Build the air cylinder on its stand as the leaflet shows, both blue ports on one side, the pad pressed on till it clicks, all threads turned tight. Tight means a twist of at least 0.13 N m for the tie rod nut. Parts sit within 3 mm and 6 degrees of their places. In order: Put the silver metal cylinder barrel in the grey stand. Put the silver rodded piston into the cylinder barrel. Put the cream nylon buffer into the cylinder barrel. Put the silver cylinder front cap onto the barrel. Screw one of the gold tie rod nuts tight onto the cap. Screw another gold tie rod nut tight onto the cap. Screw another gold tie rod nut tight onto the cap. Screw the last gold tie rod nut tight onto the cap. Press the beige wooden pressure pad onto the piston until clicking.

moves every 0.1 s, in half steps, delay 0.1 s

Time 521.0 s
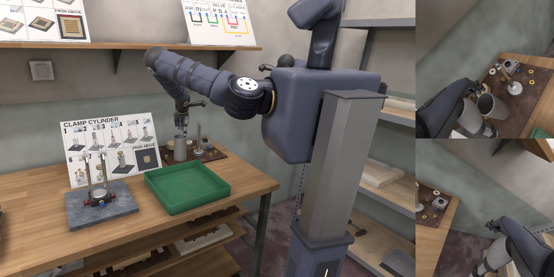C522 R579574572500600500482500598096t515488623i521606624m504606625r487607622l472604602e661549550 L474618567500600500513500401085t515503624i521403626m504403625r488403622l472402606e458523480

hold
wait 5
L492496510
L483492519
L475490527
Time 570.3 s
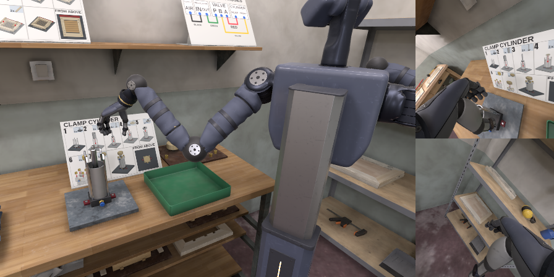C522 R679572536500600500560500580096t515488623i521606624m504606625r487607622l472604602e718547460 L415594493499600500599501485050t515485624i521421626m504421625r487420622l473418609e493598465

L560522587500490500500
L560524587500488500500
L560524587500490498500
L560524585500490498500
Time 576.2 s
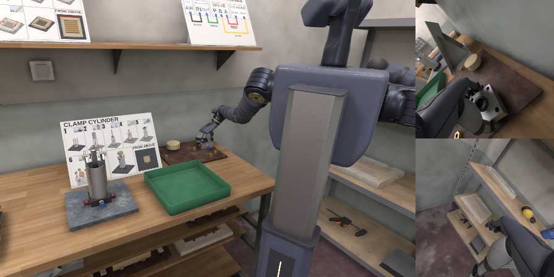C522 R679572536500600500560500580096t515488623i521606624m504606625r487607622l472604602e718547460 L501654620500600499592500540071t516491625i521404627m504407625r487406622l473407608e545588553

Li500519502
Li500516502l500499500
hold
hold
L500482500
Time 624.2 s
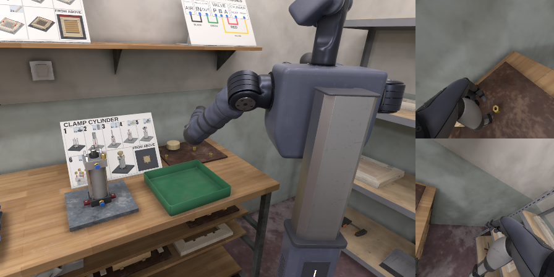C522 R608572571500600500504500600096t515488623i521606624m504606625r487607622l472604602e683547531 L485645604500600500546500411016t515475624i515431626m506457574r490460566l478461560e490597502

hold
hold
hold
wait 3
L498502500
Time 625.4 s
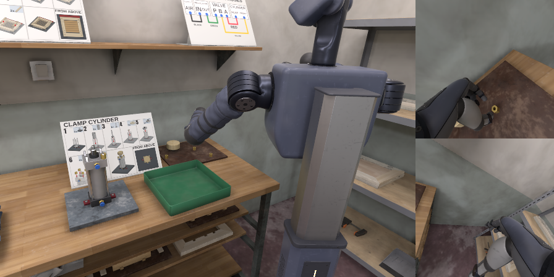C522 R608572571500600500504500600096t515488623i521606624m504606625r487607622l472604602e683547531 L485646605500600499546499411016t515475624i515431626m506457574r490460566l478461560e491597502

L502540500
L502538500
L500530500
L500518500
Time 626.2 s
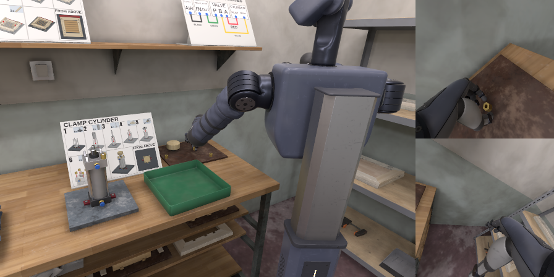C522 R608572571500600500504500600096t515488623i521606624m504606625r487607622l472604602e683547531 L485656605500600499546499411016t515475624i515431626m506457574r490460566l478461560e494598503

Lt500496500i500505500
Lt500495500i501506500
Li501506500
Lt500496500i501506500
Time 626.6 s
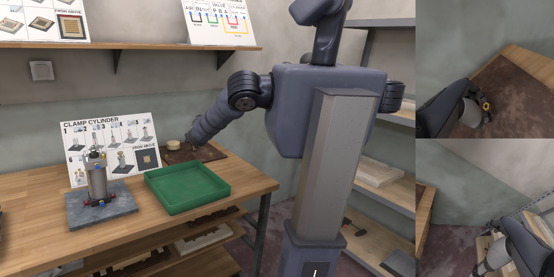C522 R608572571500600500504500600096t515488623i521606624m504606625r487607622l472604602e683547531 L485656605500600499546499411010t515471624i515436626m506457574r490460566l478461560e494598503

Lt500496500i500506500
Lt500496500i500506500
Lt500498499i500504498
Lt500493498i501508497m500500498r500500498l500500499
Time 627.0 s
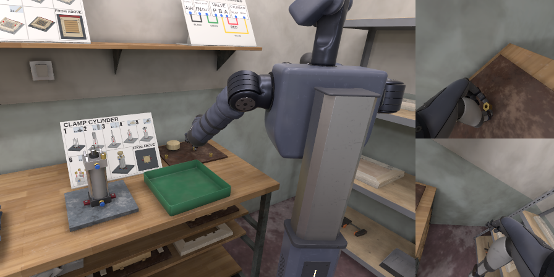C522 R608572571500600500504500600096t515488623i521606624m504606625r487607622l472604602e683547531 L485656605500600499546499411006t515469625i515440626m506457574r490460566l478461560e494598503

Lt501487496i502512495m500500497r500500497l501500497
Lt501486496m500500497
Li502512496m500500497r500500497l501499497
Lm500500497r500500497
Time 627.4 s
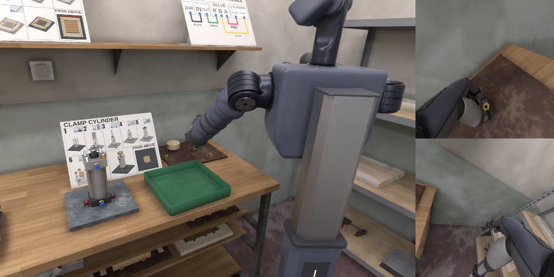C522 R608572571500600500504500600096t515488623i521606624m504606625r487607622l472604602e683547531 L485656605500600499546499411004t515468624i516441625m506457571r490460563l479461557e494598503

Lm500500497r500500497l501500498
Lm500500497r500500497l500500498
hold
Lm500500497r500499497l500500498
hold
L500496498m500500497r500499498l500499498
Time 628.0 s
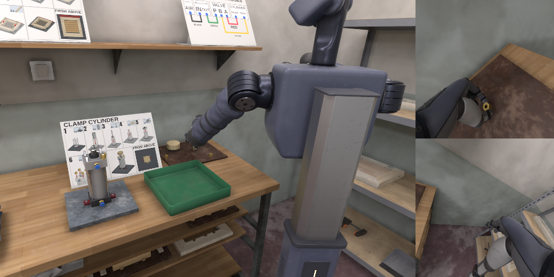C522 R608572571500600500504500600096t515488623i521606624m504606625r487607622l472604602e683547531 L485656605500600499546499411005t515468624i516441625m507456567r490459559l479460553e494598503

L498482496500498500500
L492464490500496500500
L481448471500494500500m500499498r499499499l500499499
L468440450500492500500
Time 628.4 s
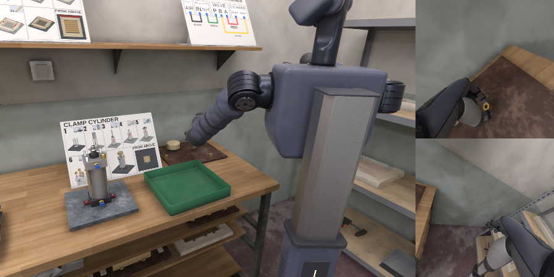C522 R608572571500600500504500600096t515488623i521606624m504606625r487607622l472604602e683547531 L485652604500600499547499412005t515468624i516441625m507456564r490459557l478459552e492598502

L459440434500490500500
L454442426500486500500e439492435
L452444422500486500500
L450448419498486500500
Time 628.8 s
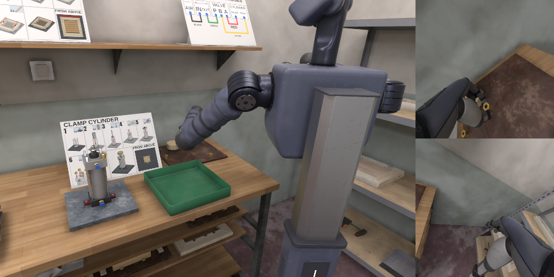C522 R608572571500600500504500600096t515488623i521606624m504606625r487607622l472604602e683547531 L477640591500600500554500416005t515468624i516441625m507455562r490458556l478458551e481598489

L450452417498486498500
L448452415500486498500
L448454415500486500500
L446454415498486500500
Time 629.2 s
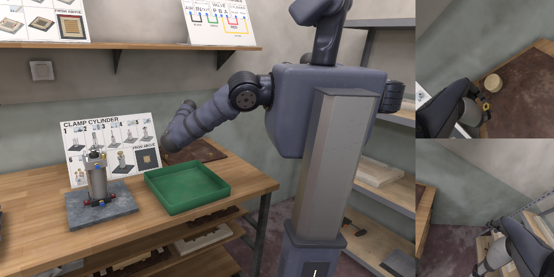C522 R608572571500600500504500600096t515488623i521606624m504606625r487607622l472604602e683547531 L466629573500600500562500422005t515468624i516441625m507455562r490458556l478458551e469594474

L446456415498484500500
L448458415498484500500
L448458415498486500500
L446458415498486500500
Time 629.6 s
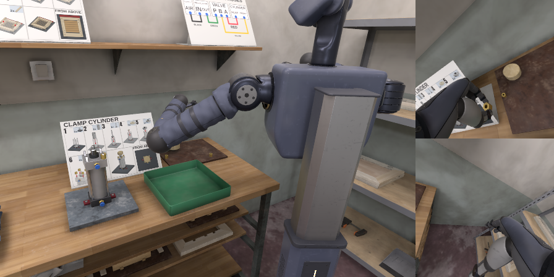C522 R608572571500600500504500600096t515488623i521606624m504606625r487607622l472604602e683547531 L454619554500600500571500429005t515468624i516441625m507455562r490458556l478458551e461586457

L446460413498486500500
L446460413500486500500
L446460413500484500500
L444460413498484500500
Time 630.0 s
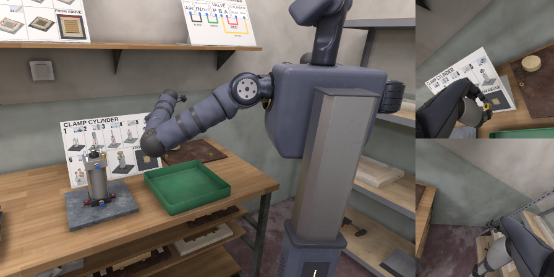C522 R608572571500600500504500600096t515488623i521606624m504606625r487607622l472604602e683547531 L443610535500600500578500437005t515468624i516441625m507455562r490458556l478458551e461584442

L444462413498486500500
L444462411498486500500
L446464411498484500500
L446464411500484500500e518502463
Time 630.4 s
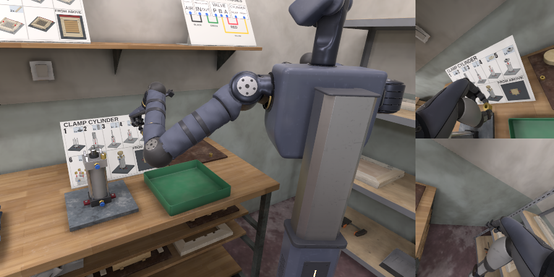C522 R608572571500600500504500600096t515488623i521606624m504606625r487607622l472604602e683547531 L431601516500600500584500446005t515468624i516441625m507455562r490458556l478458551e466587431

L444468411500486500500
L444468411498486500500
L446470411498486500500
L446474413498486502500
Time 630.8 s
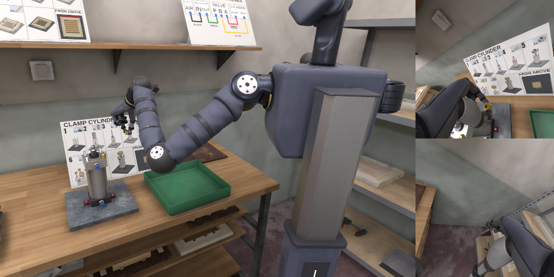C522 R608572571500600500504500600096t515488623i521606624m504606625r487607622l472604602e683547531 L419594497501600500590499455005t515468624i516441625m507455562r490458556l478458551e470588424

L444478411500484502500
L444484409500484500500e507492476
L446492409498486500500e507490474
L448502413498488502500
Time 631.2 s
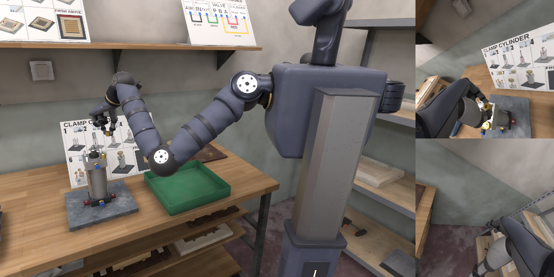C522 R608572571500600500504500600096t515488623i521606624m504606625r487607622l472604602e683547531 L407589477501600500594500466005t515468624i516441625m507455562r490458556l478458551e472587419

L455518428500488502500
L465532444500490500500
L478540465498494500500
L489540479498496502500
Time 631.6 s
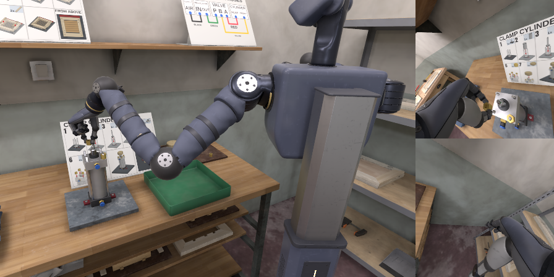C522 R608572571500600500504500600096t515488623i521606624m504606625r487607622l472604602e683547531 L397592461501600500597499474005t515468624i516441625m507455562r490458556l478458551e475588416

L496532492500496502500
L500520498
L500510500t502486496r500499499
hold
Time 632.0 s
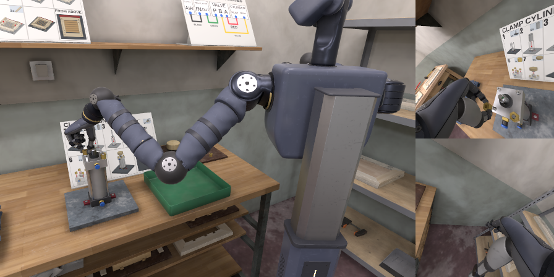C522 R608572571500600500504500600096t515488623i521606624m504606625r487607622l472604602e683547531 L396599458500600500597500477005t515468624i516441625m507455562r490458556l478458551e478591415

hold
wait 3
L502498500
hold
hold
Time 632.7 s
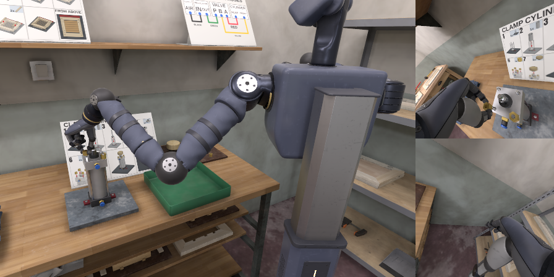C522 R608572571500600500504500600096t515488623i521606624m504606625r487607622l472604602e683547531 L396600458500600500597500477005t515468624i516441625m507455562r490457556l478458551e478591415

L502506502
L502514504
L500518504
L500518500
L500516500
